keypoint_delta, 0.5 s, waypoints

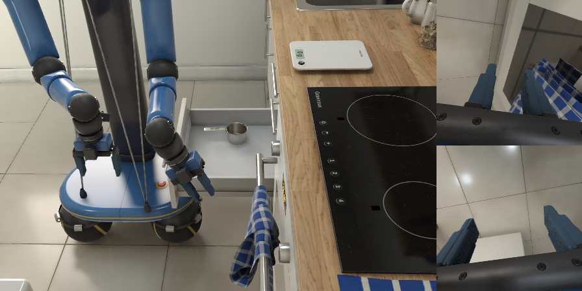R -378 905 1026, 0 100 0, 100 0 -4, 94. L -76 926 941, 46 88 -13, 89 -46 2, 37. Camera 1115, -2 63 78, 100 4 0

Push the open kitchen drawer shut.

R500500500 L493491540492509523490505531
